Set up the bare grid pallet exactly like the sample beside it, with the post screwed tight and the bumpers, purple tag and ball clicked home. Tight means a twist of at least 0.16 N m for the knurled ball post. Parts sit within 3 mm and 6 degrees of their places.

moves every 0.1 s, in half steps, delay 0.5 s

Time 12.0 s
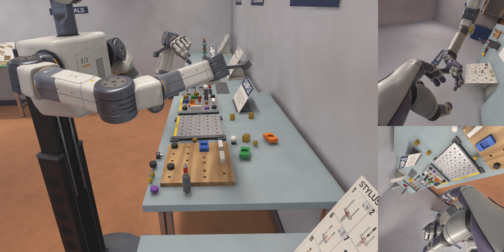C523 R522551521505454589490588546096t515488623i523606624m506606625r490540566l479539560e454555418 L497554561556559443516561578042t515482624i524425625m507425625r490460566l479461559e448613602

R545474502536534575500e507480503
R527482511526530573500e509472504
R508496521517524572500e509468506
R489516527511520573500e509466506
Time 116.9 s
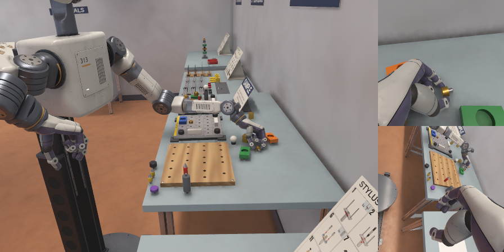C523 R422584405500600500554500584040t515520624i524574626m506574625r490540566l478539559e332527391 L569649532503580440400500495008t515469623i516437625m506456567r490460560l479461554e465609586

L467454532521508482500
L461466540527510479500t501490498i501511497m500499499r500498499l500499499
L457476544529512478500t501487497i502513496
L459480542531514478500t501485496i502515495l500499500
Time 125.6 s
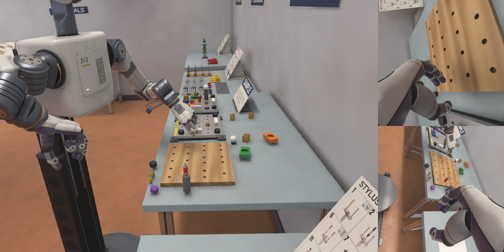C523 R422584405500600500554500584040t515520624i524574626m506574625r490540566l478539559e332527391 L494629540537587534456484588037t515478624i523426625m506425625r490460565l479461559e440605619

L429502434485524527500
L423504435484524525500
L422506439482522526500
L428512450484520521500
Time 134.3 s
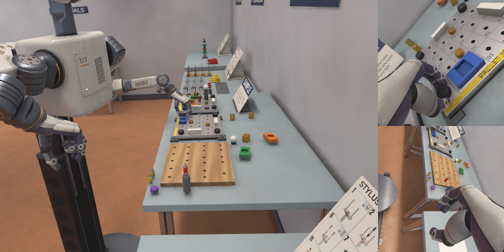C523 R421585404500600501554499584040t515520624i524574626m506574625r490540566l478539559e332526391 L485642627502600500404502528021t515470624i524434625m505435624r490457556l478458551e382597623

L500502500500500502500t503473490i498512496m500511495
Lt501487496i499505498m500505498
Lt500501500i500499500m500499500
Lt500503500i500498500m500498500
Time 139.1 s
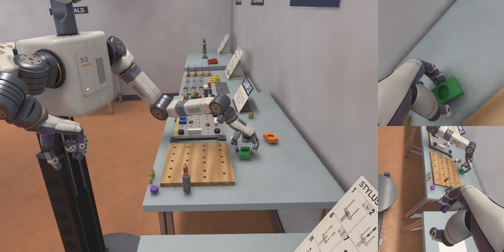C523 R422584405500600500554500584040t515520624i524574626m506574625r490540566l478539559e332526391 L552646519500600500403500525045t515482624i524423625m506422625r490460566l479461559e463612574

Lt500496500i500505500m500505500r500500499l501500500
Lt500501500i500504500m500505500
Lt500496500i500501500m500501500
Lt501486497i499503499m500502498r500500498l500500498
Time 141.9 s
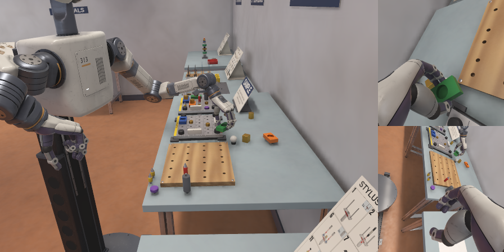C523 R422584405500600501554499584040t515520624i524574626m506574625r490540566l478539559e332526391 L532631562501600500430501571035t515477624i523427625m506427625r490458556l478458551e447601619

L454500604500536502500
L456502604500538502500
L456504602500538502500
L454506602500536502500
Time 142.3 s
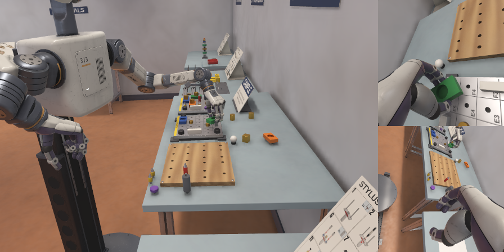C523 R422584405500600501554499584040t515520624i524574626m506574625r490540566l478539559e332526391 L522630582501600500451501587035t515477624i523427625m506427625r490458556l478458551e437592632

L454508604500536502500
L457514595500534502500
L464520582502530502500
L474528558502520502500t500482495m500509497r500499499
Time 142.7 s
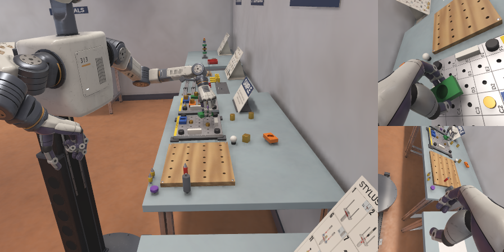C523 R422584405500600501554499584040t515520624i524574626m506574625r490540566l478539559e332526391 L513630603501600499476501597035t515477624i523427625m506427625r490458556l478458551e430586638

L489532528502510502500
L495528507
hold
hold
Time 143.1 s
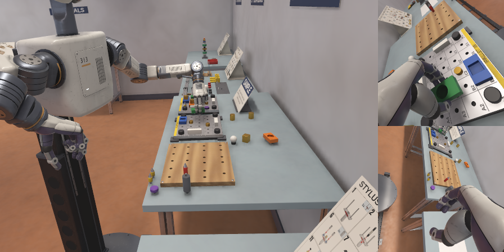C523 R422584405500600501554499584040t515520624i524574626m506574625r490540566l478539559e332526391 L504633622501600499499501600035t515477624i523427625m506427625r490458556l478458551e427583640

hold
L500500500
L500504500500498502500
L498506502500496502500
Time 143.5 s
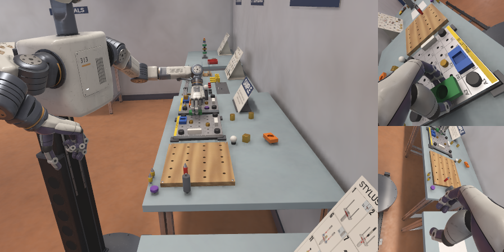C523 R422584405500600500554500584040t515520624i524574626m506574625r490540566l478539559e332526391 L502638626500600499504501600035t514477624i523428625m506427625r490457556l478458551e428583640

L498510502500496502500
L498512500
L500512500t502481496
L500512500
L500512500
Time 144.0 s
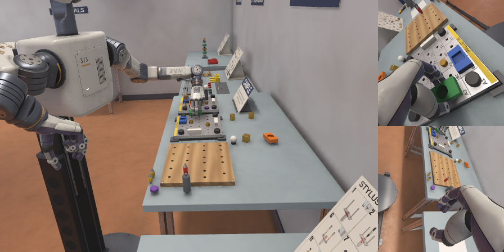C523 R422584405500600500554500584040t515520624i524574626m506574625r490540566l478539559e332526391 L502638626499600500503500600035t514477624i523428625m506427625r490457556l478458551e428583640

L500510500
L500506500
hold
hold
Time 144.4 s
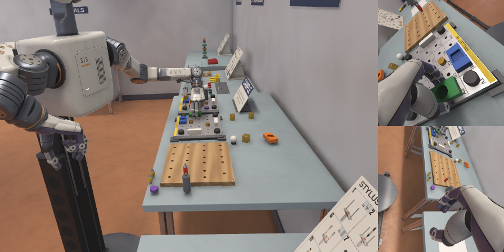C523 R422584405500600500554500584040t515520624i524574626m506574625r490540566l478539559e332526391 L502641626499600500502500600035t514477624i523428625m506427625r490457556l478458551e428584639

Lt502484496i499508498m500507498
L500500500t501494499i500503499m500503499
Lt500501500i500499500m500499500
Lt500503500i500497500m500497500
Lt500504500i500495500m500495500
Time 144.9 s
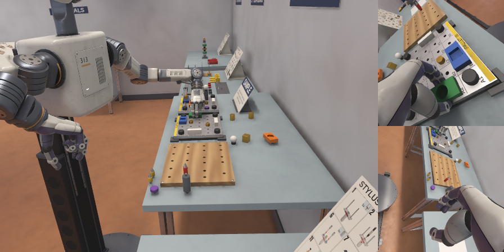C523 R422584405500600500554500584040t515520624i524574626m506574625r490540566l478539559e332526391 L502642626499600500502500600036t514478624i524427625m506427625r490457556l478458551e428585639

Lt500506500i500495500m500494500r500501502l500501503
Li500497500m500498500r500502506
L500496500t501502500r500501504l501502506
L500478500r500503504
L499460492r500502504l500500503
L491456463500498500500l500500502
L481464430t500499500r500499503l500500502
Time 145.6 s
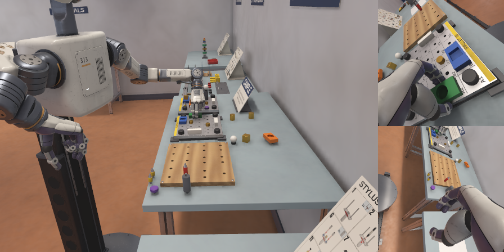C523 R422584405500600500554500584040t515520624i524574626m506574625r490540566l478539559e332526391 L502642626499600500502500600047t514484624i524422625m506421625r490458557l478459553e428585639

L474476405498496500500t500493499i500503500m500503500r500499501l501500501
L475482395498494500500t500499500i500501500m500500501r500499502
L472488391500494500500t500492499i500504500m500504500r500499500l500500499
L472490391500496500500t500502500i500501500m500501500r500500501l500501500
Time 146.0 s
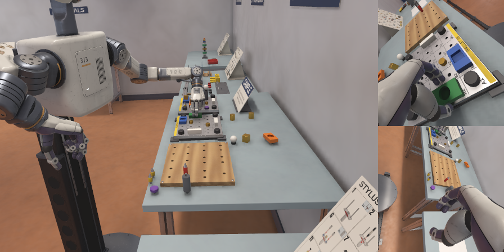C523 R422584405500600500554500584040t515520624i524574626m506574625r490540566l478539559e332526391 L502637625499600500501500600048t515485624i524422625m506422625r490461563l478460558e426584640

L471494389498496500500
L473494389498494498500t500504501i500499500m500499500
L471494389498494498500
L471494389498496500500
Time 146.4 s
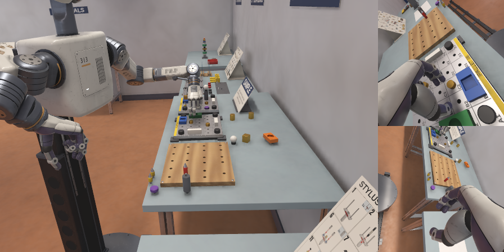C523 R422584405500600500554500584040t515520624i524574626m506574625r490540566l478539559e332526391 L497632605499600500498500600043t515481624i524423625m506423625r490460566l479460559e421588638

L471496389498496500500
L471496389498494500500
L471498389
L471498389500496500500
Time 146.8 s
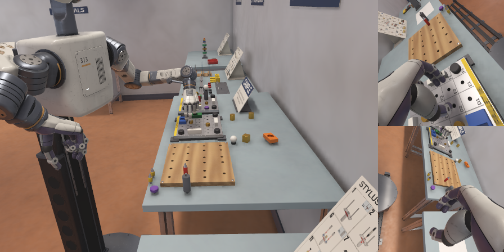C523 R422584405500600500554500584040t515520624i524574626m506574625r490540566l478539559e332526391 L492631583499600500495500600044t515483624i524424625m506424625r490460566l479461559e420592636

L471498389500494498500
L471498389e533554437
L472498391498496500500e531560425
L471498389498494500500e531558415
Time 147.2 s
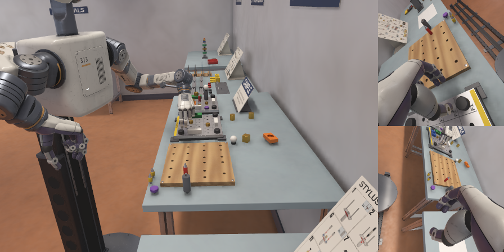C523 R422584405500600500554500584040t515520624i524574626m506574625r490540566l478539559e332526391 L486630560499600500491500600044t515483625i524424625m506424625r490460566l479461559e425596632

L471500389e528554409
L471500389500496500500
L471500389500494500500
L471502389
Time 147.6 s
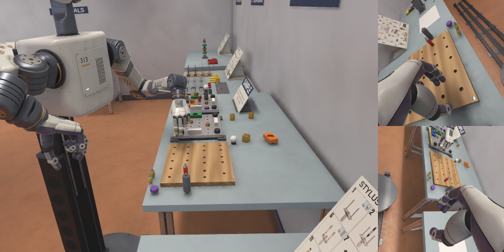C523 R422584405500600500554500584040t515520624i524574626m506574625r490540566l478539559e332526391 L481629538500600500488500599044t515483625i524424625m506424625r490460566l479461559e433606620

L471502389500496498500e507534395
L472502391498496498500e503528394
L471504389498494500500e499522396
L472506391500494500500e518508411
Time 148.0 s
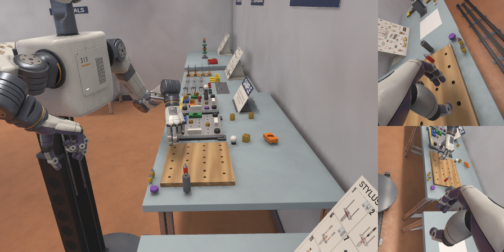C523 R422584405500600500554500584040t515520624i524574626m506574625r490540566l478539559e332526391 L475629515499600500485500599044t515483625i524424625m506424625r490460566l479461559e439617600

L472506391500494500500e543490427
L472508393e562478438
L477512407498496498500e548480442
L482516424e519490448
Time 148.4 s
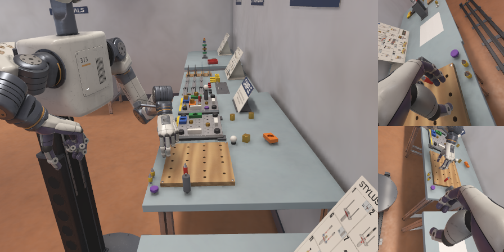C523 R422584405500600500554500584040t515520624i524574626m506574625r490540566l478539559e332526391 L470630492500600500481500598044t515483625i524424625m506424625r490460566l479461559e441623579

L487520454498498500500
L494522477
L499518494
L500506500
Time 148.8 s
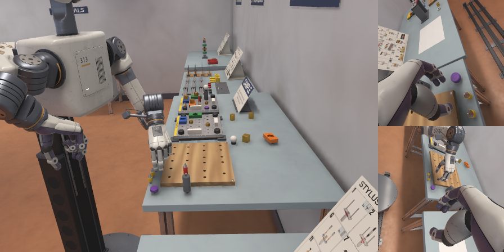C523 R422584405500600500554500584040t515520624i524574626m506574625r490540566l478539559e332526391 L464631470500600500478500598044t515483625i524424625m506424625r490460566l479461559e451620564

hold
hold
L500504500
L500526502
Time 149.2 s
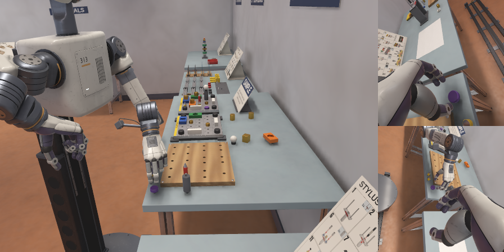C523 R422584405500600500554500584040t515520624i524574626m506574625r490540566l478539559e332526391 L462636461500600500477500597044t515483625i524424625m506424625r490460566l479461559e450620560

L503548504502498500500t500496500i500504500m500504500
L503554504t500493499i500502500m500502500r500500499
L502542502t500497500i500503500m500503500r499500500
L500524500t500494499i500502500m500503499r500500499
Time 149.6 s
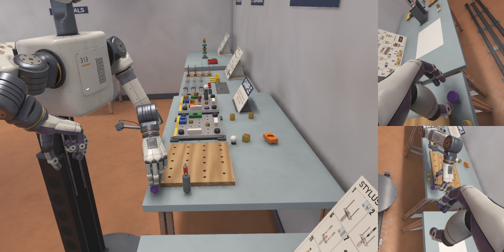C523 R422584405500600501554500584040t515520624i524574626m506574625r490540566l478539559e332526391 L462636461500600499477501597044t515483625i524424625m506424625r490460566l479461559e450620560

Lt500501500i500499500m501500500r500500501
Li500500501m500500501
Lt500496500i500505500m500505500
L500500500t500490500i500512500m500512500
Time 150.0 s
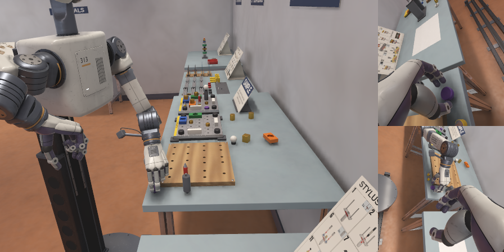C523 R422584405500600500554500584040t515520624i524574626m506574625r490540566l478539559e332526391 L463645461500600500476500597036t515478624i523427625m506427625r490460566l479461559e447621563

Lt500497500i500502500m500502500r500500499
Lt501492498i500503499m500503498r500500498l500499499
Lt501484495i499505498m499505497r500500497l501500497
Lt502482494i499508497m499508496r500500497l501500497
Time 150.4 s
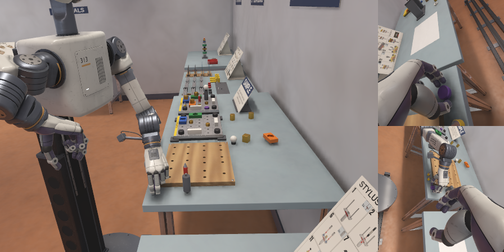C523 R422584405500600500554500584040t515520624i524574626m506574625r490540566l478539559e332526391 L463646461500600500476500597033t515477624i524428626m506429625r490460566l479461559e447621563

Lt501484495i499508497r500500497l501499497
Lt501484495i499510497m500510497r500500497l501500498
Lr500500497l500500498
Lr500500497l500500498
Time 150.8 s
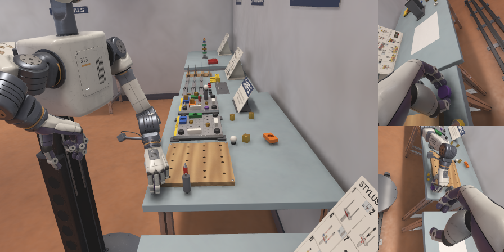C523 R422584405500600500554500584040t515520624i524574626m506574625r490540566l478539559e332526391 L463646461500600500476500597024t515471624i524433625m506433625r490460565l479461558e447621563

hold
Lt501483495i498509498m500509497r500499497l500499498
L500488500
L500468500
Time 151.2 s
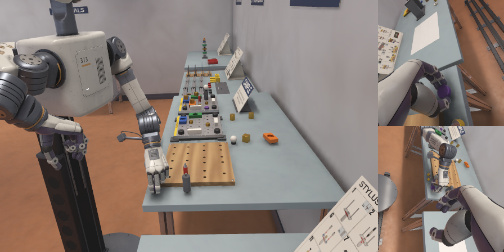C523 R422584405500600500554500584040t515520624i524574626m506574625r490540566l478539559e332526391 L463646461500600500476500597023t516471623i524433625m506434625r490460561l479461555e447621563

L509454515r499499499l500499499
L522454543
L537460570
L547470591r500498499
L551478600
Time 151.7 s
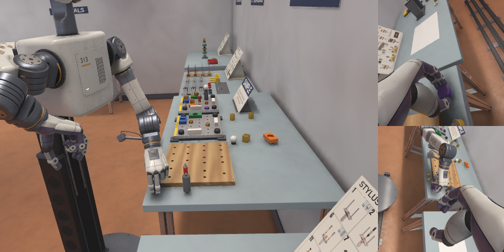C523 R422584405500600500554500584040t515520624i524574626m506574625r490540566l478539559e332526391 L463645461500600500476500597023t516471624i523433625m506434625r490459557l479460552e448621563

L551484602
L553488600500502500500
L553490600
L553492602
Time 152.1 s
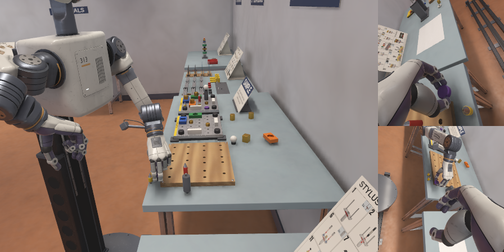C523 R422584405500600501554499584040t515520624i524574626m506574625r490540566l478539559e332526391 L468636471500600500476500597023t516471624i523433625m506434625r490459557l478459551e452619572

L551492602
L551496600
L553496600
L553496602500500500500e485448582
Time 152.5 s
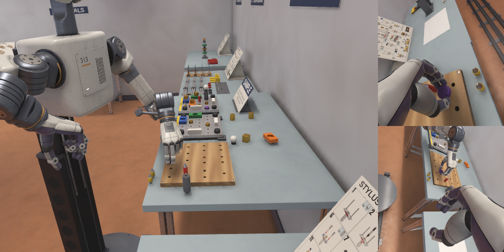C523 R422584405500600501554499584040t515520624i524574626m506574625r490540566l478539559e332526391 L478633492501600500477501597023t516471624i523433625m506434625r490457556l478459551e454613593

L553498602
L553500602
L553500602500500500500t500483495
L553502602
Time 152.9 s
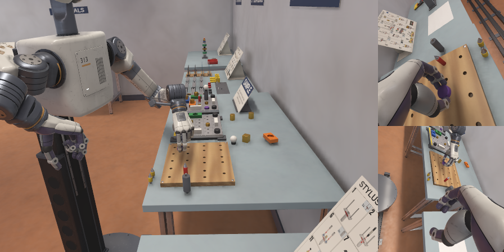C523 R422584405500600501554499584040t515520624i524574626m506574625r490540566l478539559e332526391 L488631513501600500477501597023t516471624i523433625m506434625r490457556l478459551e453603612

L553504602
L551506602500500500500
L551508602
L548512595
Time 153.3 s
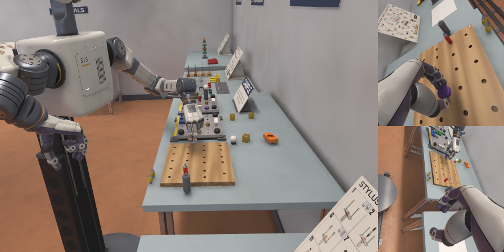C523 R422584405500600501554499584040t515520624i524574626m506574625r490540566l478539559e332526391 L499631534501600499477501597023t516471624i523433625m506434625r490457556l478459551e449592627

L541518580500500500500
L529526556
L515530526
L503526506
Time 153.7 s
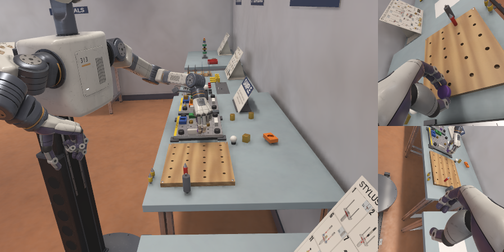C523 R422584405500600501554499584040t515520624i524574626m506574625r490540566l478539559e332526391 L509632555501600499477501597023t515471624i523433625m506434625r490457556l478459551e446581636

L500514498
hold
L500500500
hold
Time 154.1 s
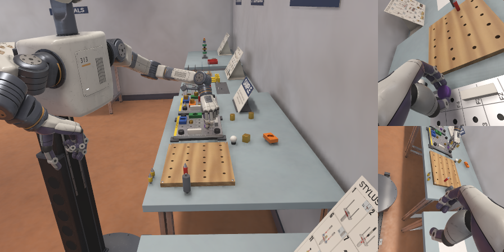C523 R422584405500600500554500584040t515520624i524574626m506574625r490540566l478539559e332526391 L517636570501600498477502597023t515471624i523434625m506434625r490457556l478459551e445580637

hold
L498504502498500500500
L499506504498500502500
L499510504
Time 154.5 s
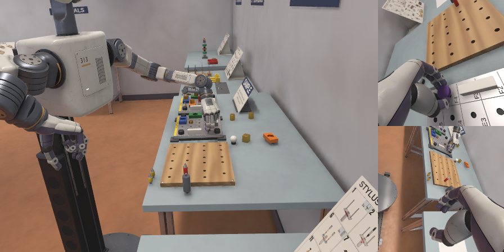C523 R422584405500600500554500584040t515520624i524574626m506574625r490540566l478539559e332526391 L517638570501600499477501597023t515471624i523434625m506434625r490457556l478459551e445581636

L500510502
L500512500
L500512500
L500514500
L500510500
